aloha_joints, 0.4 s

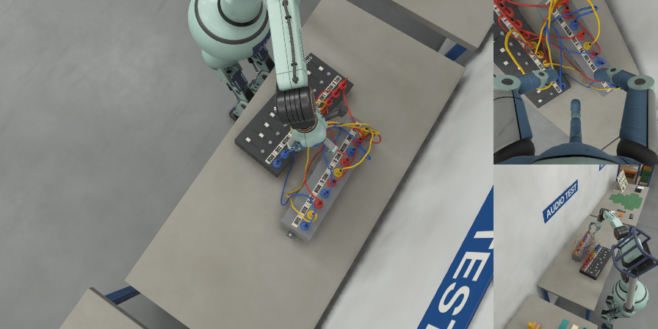R joints 49 23 72 26 75 13, 446 -362 1169, 32 15 -94, 39 -92 -1, 61, tips 0 -39 140, 34 19 140, -33 19 140. Torso joints 277. Base. Camera 433 -694 2143, -11 17 -98, 84 54 0
[0.851, 0.407, 1.261, 0.462, 1.304, 0.225, 0.43, 0.000, -0.039, 0.140, 0.034, 0.019, 0.140, -0.033, 0.019, 0.140, 0.277, 0.000, 0.000, 0.000]

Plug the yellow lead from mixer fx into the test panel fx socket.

done
